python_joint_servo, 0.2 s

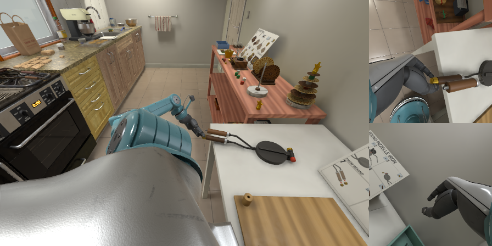R joints 51 24 -8 111 30 -80 8, 624 -240 290, 49 11 -87, 84 19 50, 12, tips 15 28 124, 15 67 126, 6 44 74. L joints -29 52 46 66 104 -76 49, 285 608 23, 51 -80 -31, -23 -48 85, 10, tips 15 -29 125, 15 -64 126, 6 -43 74. Torso joints 276. Base. Head 80 39. Camera 96 85 543, 14 77 -62, 98 -18 0
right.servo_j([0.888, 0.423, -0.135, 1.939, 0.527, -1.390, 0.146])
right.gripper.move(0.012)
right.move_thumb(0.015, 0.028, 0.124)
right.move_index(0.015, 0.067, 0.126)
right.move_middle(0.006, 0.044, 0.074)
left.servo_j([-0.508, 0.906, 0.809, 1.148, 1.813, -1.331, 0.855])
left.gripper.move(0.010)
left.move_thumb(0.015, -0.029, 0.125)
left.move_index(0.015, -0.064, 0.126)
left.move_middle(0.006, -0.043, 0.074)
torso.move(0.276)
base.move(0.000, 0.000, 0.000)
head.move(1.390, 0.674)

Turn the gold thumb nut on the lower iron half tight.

right.servo_j([0.888, 0.423, -0.135, 1.938, 0.527, -1.389, 0.146])
right.move_thumb(0.015, 0.028, 0.125)
right.move_index(0.016, 0.067, 0.126)
left.servo_j([-0.607, 0.716, 0.933, 1.451, 1.660, -1.073, 0.748])
left.gripper.move(0.000)
left.move_thumb(0.016, -0.035, 0.123)
left.move_index(0.016, -0.056, 0.124)
left.move_middle(0.006, -0.043, 0.073)
head.move(1.389, 0.675)
